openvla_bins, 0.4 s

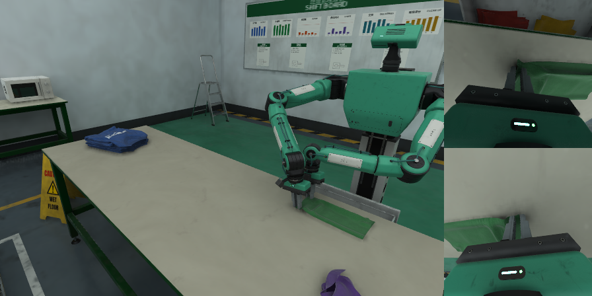R 331 248 1115, 16 93 33, -66 -15 73, 11. L 409 221 1184, 2 97 22, 67 15 -73, 11. Base. Camera 1459, 0 -93 -37

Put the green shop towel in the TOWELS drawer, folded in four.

130 128 126 120 131 122 16 129 129 126 120 131 120 19 128 128 128
